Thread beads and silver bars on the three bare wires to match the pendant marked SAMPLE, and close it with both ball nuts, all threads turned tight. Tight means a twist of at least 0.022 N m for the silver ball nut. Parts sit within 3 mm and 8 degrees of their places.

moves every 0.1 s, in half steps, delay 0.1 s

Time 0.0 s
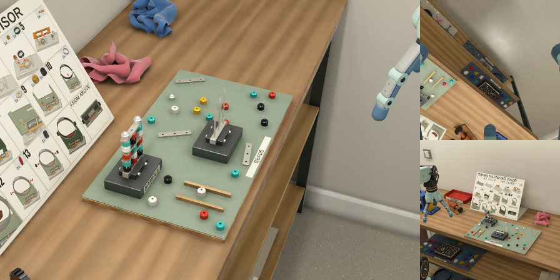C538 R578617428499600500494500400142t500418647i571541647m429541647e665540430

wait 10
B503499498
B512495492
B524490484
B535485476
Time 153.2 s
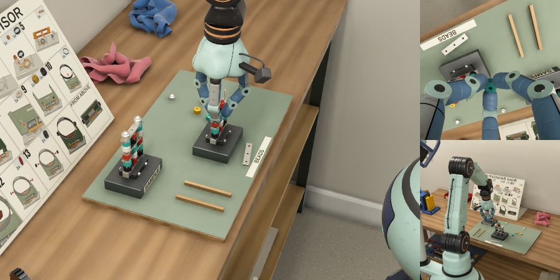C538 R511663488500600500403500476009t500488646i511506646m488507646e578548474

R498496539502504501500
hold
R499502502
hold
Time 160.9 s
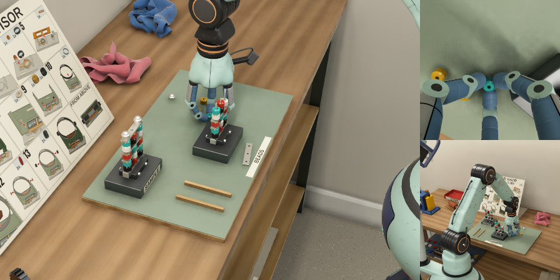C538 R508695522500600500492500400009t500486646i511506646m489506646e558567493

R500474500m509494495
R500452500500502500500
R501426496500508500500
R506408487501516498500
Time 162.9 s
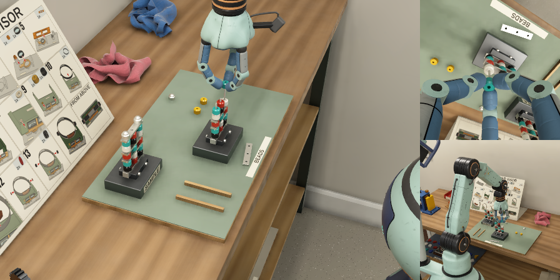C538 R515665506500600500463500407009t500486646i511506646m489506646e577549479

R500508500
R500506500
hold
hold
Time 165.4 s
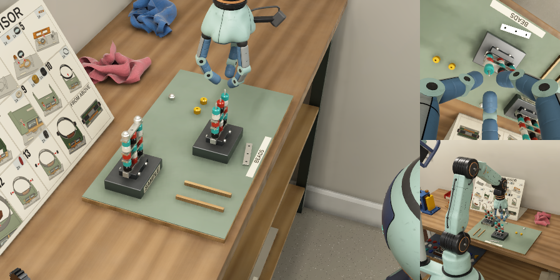C538 R515660506500600500463500407019t500482646i515508646m485509646e579548478

R539540434500460500500
R538570438500442500500
R530586452498434499500
R521596468498430499500
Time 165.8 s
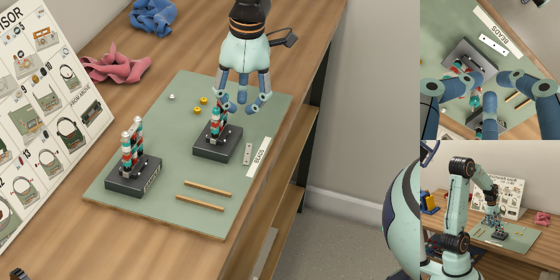C538 R522671493500600501497501400019t500482646i515508646m485509646e582547475

R513588481498442499500
R506568491500462500500
R503540497499480502500
R501516498499492502500
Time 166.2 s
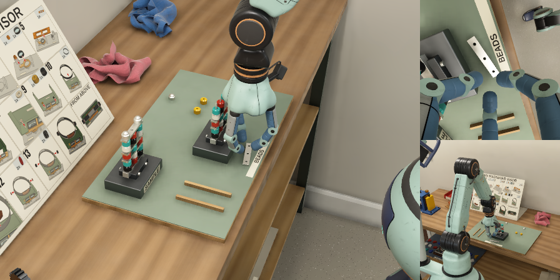C538 R525689489500600500535500406019t500482646i515508646m485509646e570553477

R500502500500498500500
R500500500
hold
R500508500
R499522502
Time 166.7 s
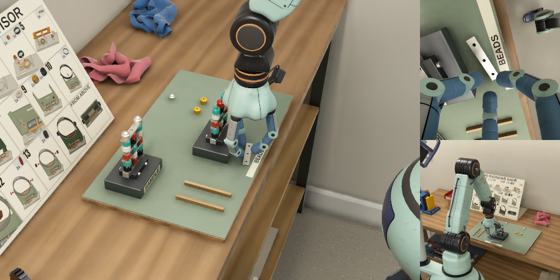C538 R525689489500600500536500407019t500482646i515508646m485509646e569553477

R498530501
R498526499
R500516500
hold
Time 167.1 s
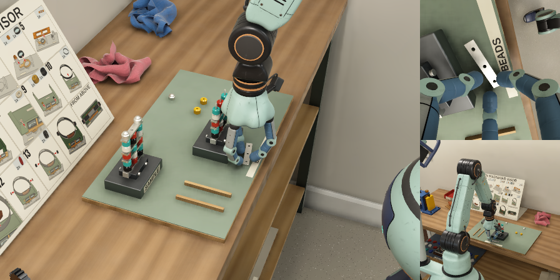C538 R524695489500600500536500407019t500482646i515508646m485509646e565556478

hold
R500500500
hold
Rt500504500i496498500m503498500
hold
Rm503498500
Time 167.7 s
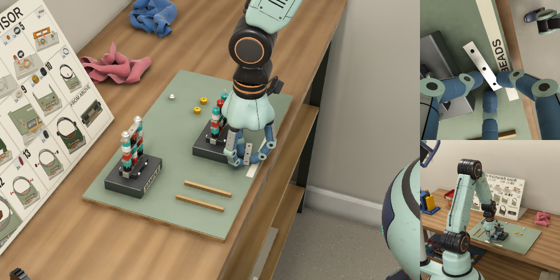C538 R525695489500600500536500407018t500483646i514508646m485508646e565556478

Rt500504500m504498500
Ri501500500
Rt500504500m504498500
Rt500504500m505498500
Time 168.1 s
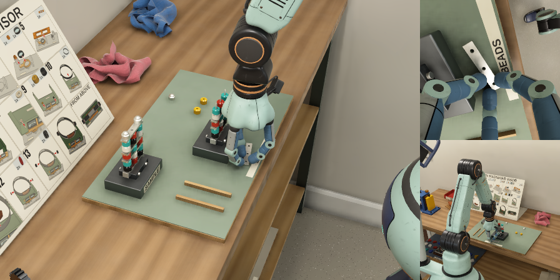C538 R525695489500600500536500407010t500488646i513507647m489506647e565556478

Rt500504500m505498500
Rt500504501i499500500m505498500
Rt500505500m506497499
Rt500501499i498499499m503499498
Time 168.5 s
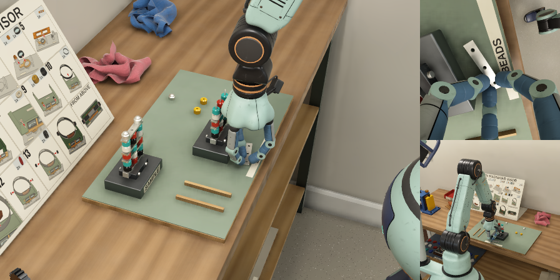C538 R524695489500600500536500407006t500492647i514508647m492504648e565556478

Rt500504497i494497497m507496496
R504502499t500505497i492495497m509496496
R508500500
R514500502
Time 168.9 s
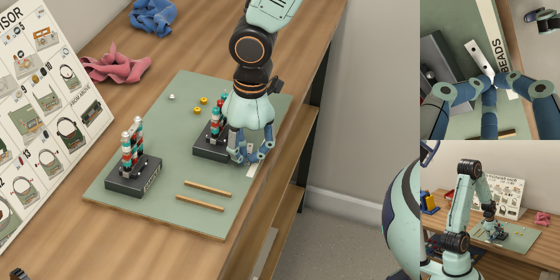C538 R525695489500600500536500407003t500493647i512506647m493503647e565556478

R520502503m508497496
R522502504
R517502505
R512502503
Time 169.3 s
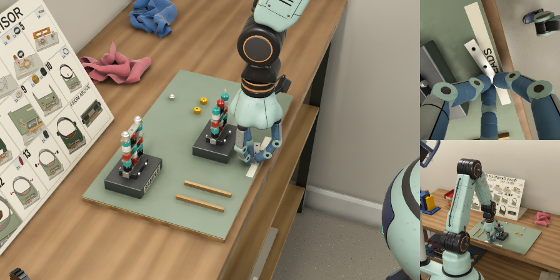C538 R528695490500600500536500407003t500492647i512506647m493502648e567555478

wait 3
Rt500504498i495497497m506498496
Rt500497499i499500499m500502498
Rt500490500i504503500m492506499
Rt500488500i506504500m490508499
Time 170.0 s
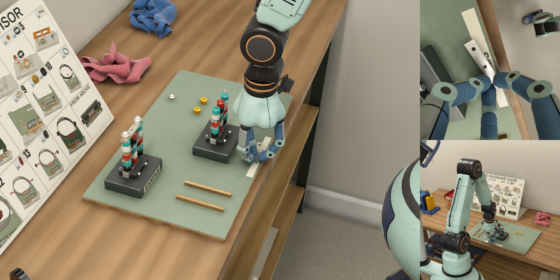C538 R529695490500600500536500407003t500492646i512506646m492503647e567555479

Ri507504500m490507500
Ri504503500m494504500
Ri502501500
hold
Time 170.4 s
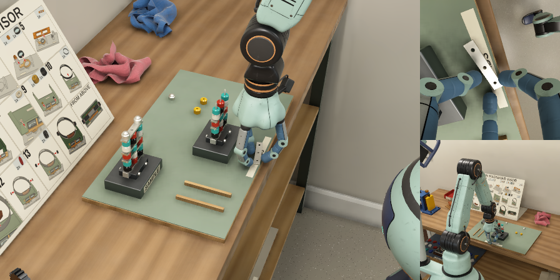C538 R530695490500600500536500407024t500480646i517510646m483510646e567555479

hold
hold
R500484500
R500454500
R500444500500510500500m501500500
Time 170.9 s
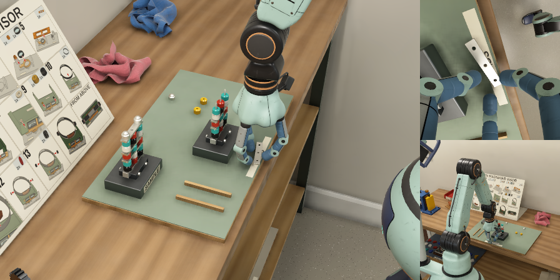C538 R529690490500600500536500407025t500480646i518510646m482511646e571552478

R501460502500526500500
R500476506500548500500
R500478508500574500500
R501476511500592500500
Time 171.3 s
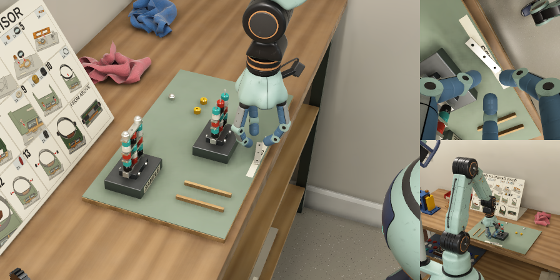C538 R530684491500600500509500400025t500480646i518510646m482511646e576550476

R503476511501600498500
R503476513501602498500
R502480515502600501500
R501490519502600501500
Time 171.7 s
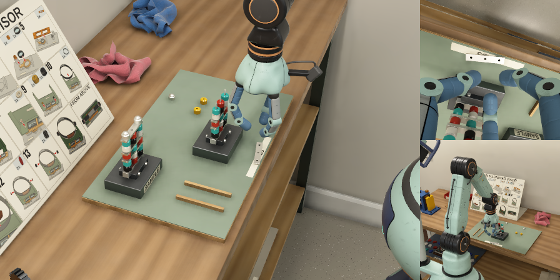C538 R530678494500600500431500427025t500480646i518510646m482511646e581547476

R503504519501600498500
R502514515501598498500
R502520509500594500500
R503524505502574501500
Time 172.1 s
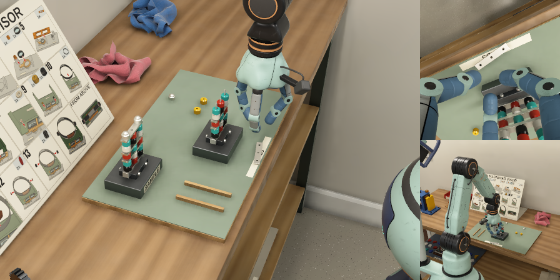C538 R531680497500600500401500484025t500480646i518510646m482511646e580548477

R501522504502546501500
R499520502500524500500
R499520502
R500518500
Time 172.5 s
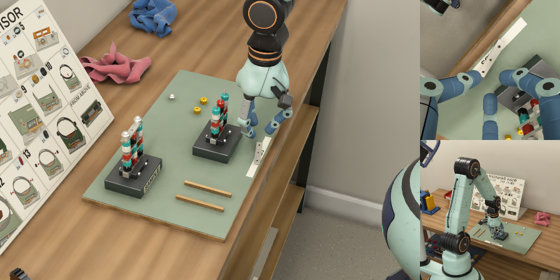C538 R531685498500600500401500516025t500480646i518510646m482511646e575550479

R500514500
R500514500
R502512501
R500510500
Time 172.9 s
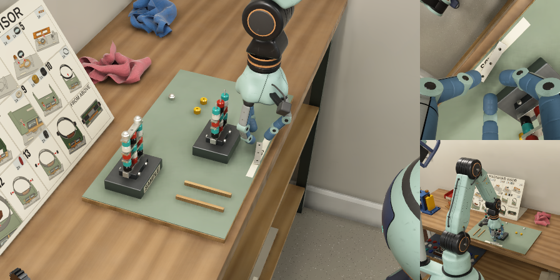C538 R531688498500600500401500515025t500480646i518510646m482511646e573552480

R500508500
hold
R500502500
hold
hold
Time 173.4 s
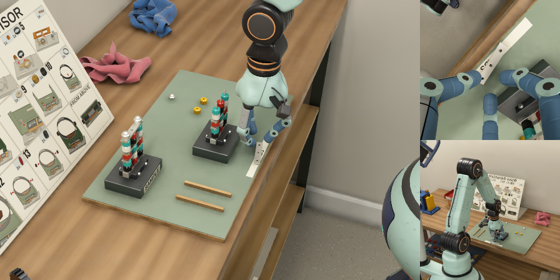C538 R531689498500600500401500515025t500480646i518510646m482511646e572552481

hold
R502514501
R502528501
R500530500
R501522498
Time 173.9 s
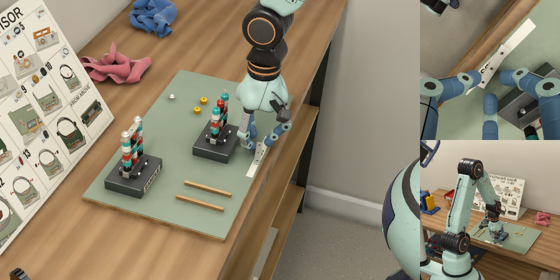C538 R531692498500600500401500515025t500480646i518510646m482511646e570554482

R501510498
hold
hold
hold
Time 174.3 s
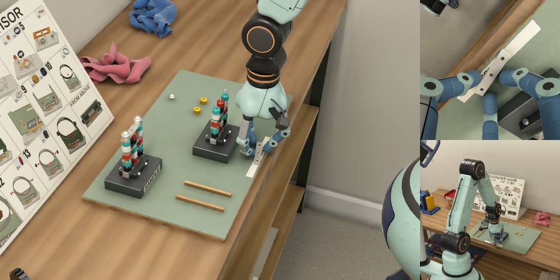C538 R531695498500600500401500515025t500480646i518510646m482511646e568555482

Rt500505500i497498500m503498500
hold
Rt500505500i497498500
Rt500505500i496498500m503498500
Rt500505500m503498500
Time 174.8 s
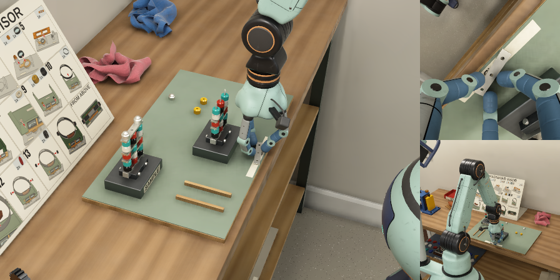C538 R531695498500600500401500515017t500485647i515509646m485509646e568555482

Rt500501500i496498500m503498500
Rt500499499i496498500m503497500
Ri496497500m504497500
Ri496497500m504497500
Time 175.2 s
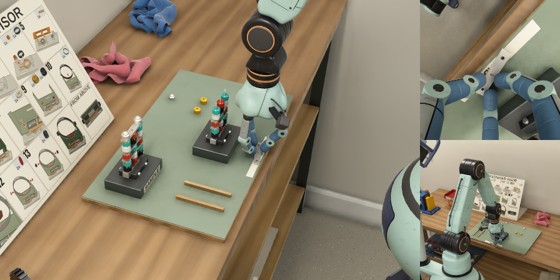C538 R531695498500600500401500515011t500486646i511507647m489507647e568555482

R502502501i496497500m504497500
Rt500499501i495497500m505497500
Ri495496500m505497500
Ri497498499
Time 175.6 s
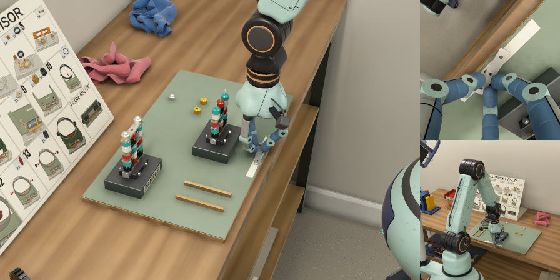C538 R531695498500600500401500515006t500485647i508505648m493505648e568555482

Rt500511496i487492492m512492492
Rt500521489i475485480m524485481
Rt500526483i468481470m531481470
R500494500t500524484m530481471
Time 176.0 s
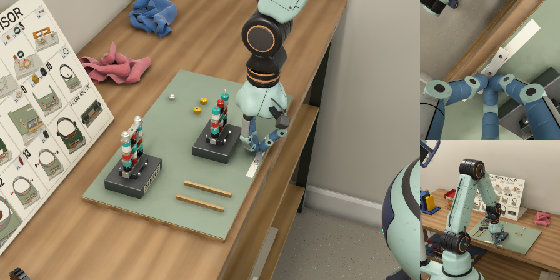C538 R531695498500600500401500515000t500489646i505504647m495504647e568555482

R500478500i469481471
R498452501500502500500
R493426502500506500500
R484410506500510500500
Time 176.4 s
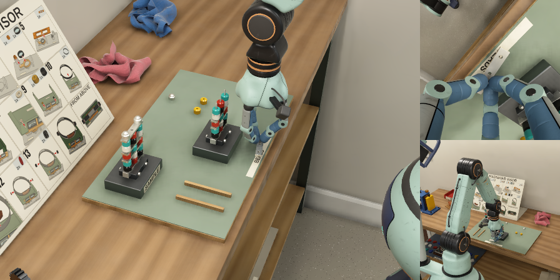C538 R531685498500600500402500517000t500488646i505504647m495504646e575550479

R468406510500514500500
R450410516500518500500
R434424522500520500500
R432448523500516500500
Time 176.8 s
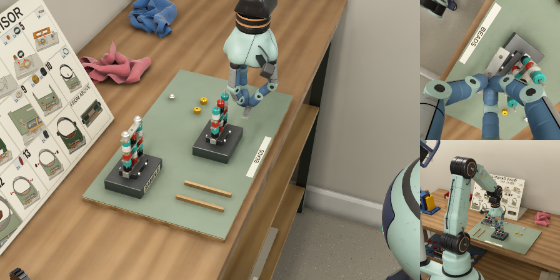C538 R521665501500600500404500530000t500488646i505504647m495504646e582547476

R443478520500510500500
R461498512500506500500
R482504505
hold
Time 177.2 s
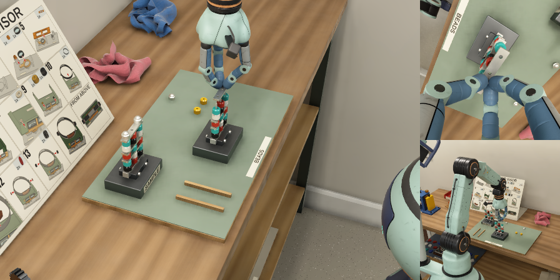C538 R512663504500600500406500535000t500488646i505504647m495504646e577549478

hold
hold
R500502500
hold
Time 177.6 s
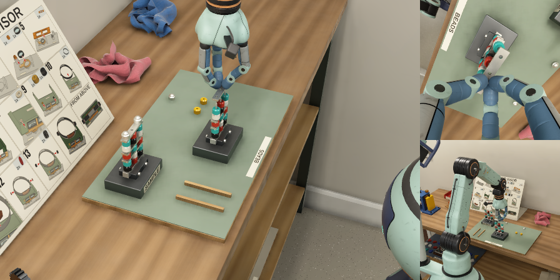C538 R512663504500600500406500535000t500488646i505504647m495504646e577549478

R501502498
hold
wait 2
R499506502
R499510502
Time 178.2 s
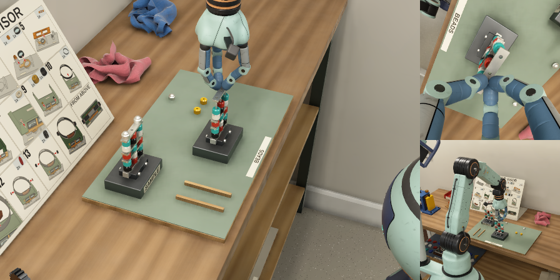C538 R512663504500600500406500535000t500488646i505504647m495504646e577550478

R500508500
R500506500
R500506500
R500508500
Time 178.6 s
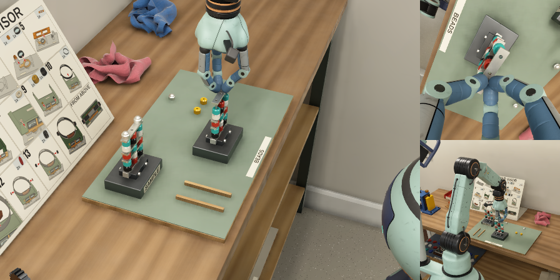C538 R512665504500600500406500535000t500488646i505504647m495504646e576550479

hold
hold
hold
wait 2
R500498500
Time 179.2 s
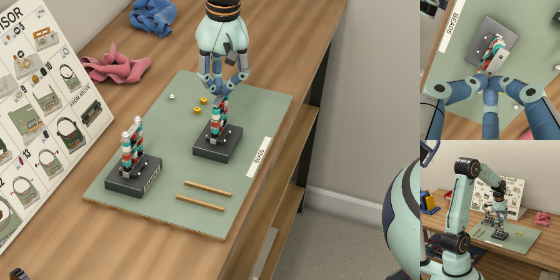C538 R512666504500600500406500535000t500488646i505504647m495504646e576550479

hold
hold
hold
R500506500
R500512500
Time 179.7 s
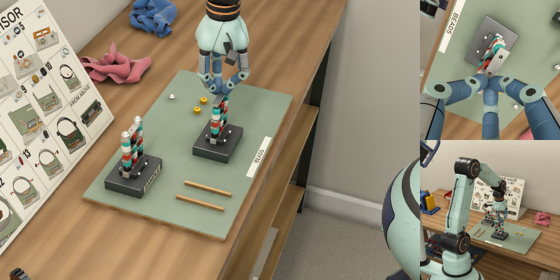C538 R512666504500600500406500535000t500488646i505504647m495504646e576550479

hold
hold
hold
Rt500521486i473483475m527483475
Rt500510493i487492488m512492488
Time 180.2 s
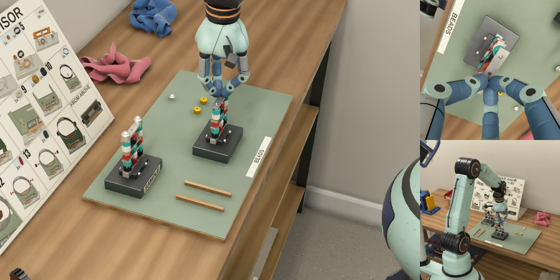C538 R512668504500600500406500535000t500488646i505504647m495504646e575551479

Rt500496499i506502498m494502498
Rt500492501i513507500m487506500
Rt500491502m488507502
Rm492505502
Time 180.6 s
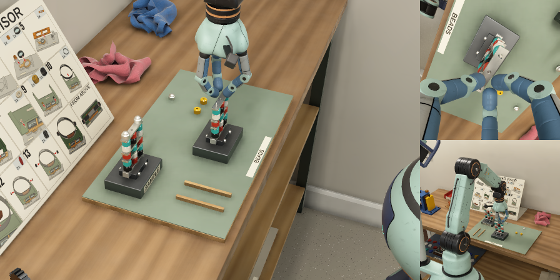C538 R512668504500600500406500535014t500483646i512507645m488507645e575551479

Rt500498500
hold
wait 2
R500492500
R500478500
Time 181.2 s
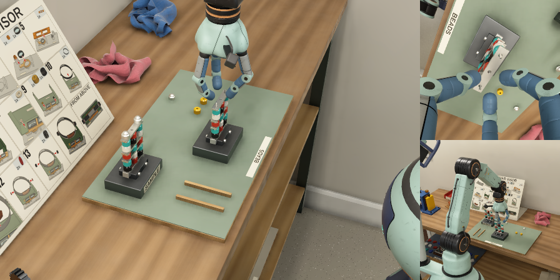C538 R512667504500600500406500535025t500479646i518511646m483510646e575551479

R500470500
R500470500
R500480500
R500490500
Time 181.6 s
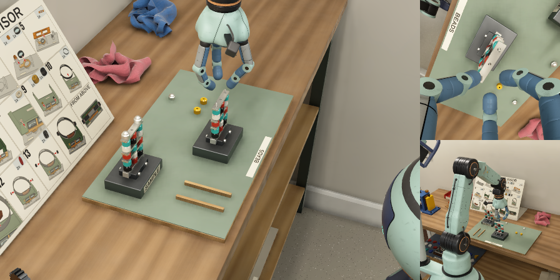C538 R512661504500600500406500535025t500479646i518511646m483510646e578549478

hold
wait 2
Rt500497502i502501502m497502502
Rt500482505i515509505m484509505
Rt500464505i534519505m466520505
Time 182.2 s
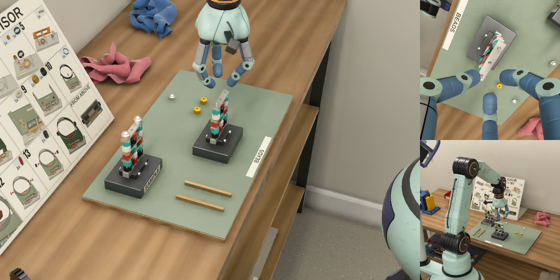C538 R512661504500600500406500535035t500474649i522513649m478513649e578549478

Rt500448500i545526500m455526500
Rt500456495i538522495m462522495
Rt500475494i523513494m477513494
hold
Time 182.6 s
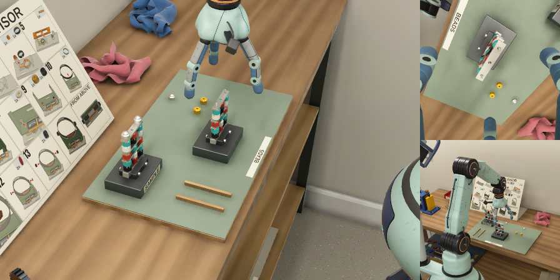C538 R512661504500600500406500535135t500422648i565537649m435537649e578549478

hold
Rt500499500
Rt500505501i495497500m505497500
R498500501500498500500t500515500i490494500m510494500
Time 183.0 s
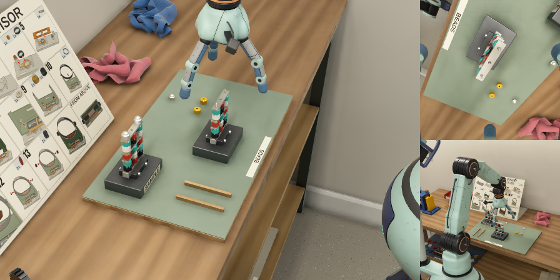C538 R512661504500600500406500535142t500419647i569540647m431540647e578549478

R496500501500494500500t500512500i490494500m510494500
R494502500500490500500t500509499i491495499m509495499
R490500499500486500500t500505500i491495500m509495500
R485500500500482500500t500505500i490495500m510495500
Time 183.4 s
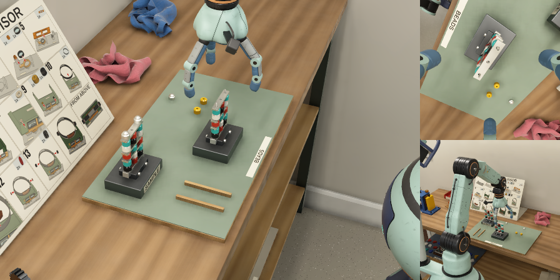C538 R511661504500600500404500529117t500433647i558533647m443533647e578549478

R483500502500478500500t500505500i490494500m510494500
R481500501500472500500t500507500i490494500m510494500
R477500500500468500500t500508500i490494500m510494500
R473502501500464500500t500508500i490494498m510494498
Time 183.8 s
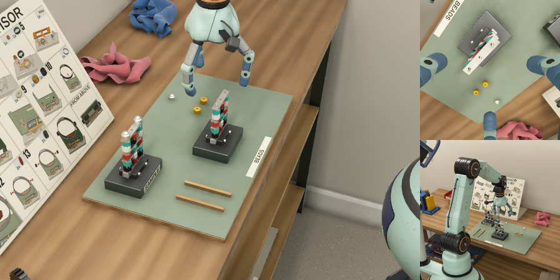C538 R506661504500600500400500507090t500442647i544525647m456525647e574551479

R470502502500462500500t500508500i490494494m510494494
R470502502500460500500t500508500i490494490m510494490
R468504502500456500500t500508500i489494488m511494488
R466508501499454502500t500511494i490494491m510494491
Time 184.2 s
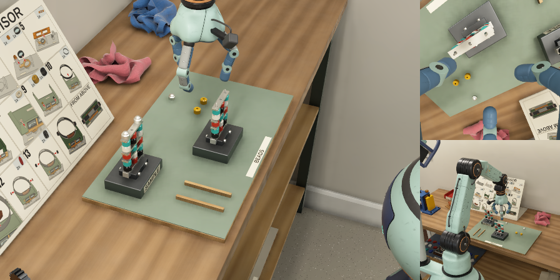C538 R500661505500600500402500480066t500451647i532518639m468518639e571553480

R465512501499454502500t500512491i490495496m510495496
R465514501500452500500t500511489i491495499m509495499
R465518501500450500500t500512491i495497500m505497500
R465522501500452500500t500510495i496498500m504498500
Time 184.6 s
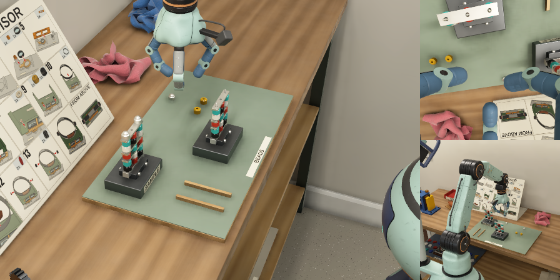C538 R491664505500600500418500443036t500467635i520512633m480512633e563558481

R464522503500452500500t500508498
R466524503500454500500t500505499
R466528501499454502500t500504500
R466530501499456502500t500504499i499499499m501499499
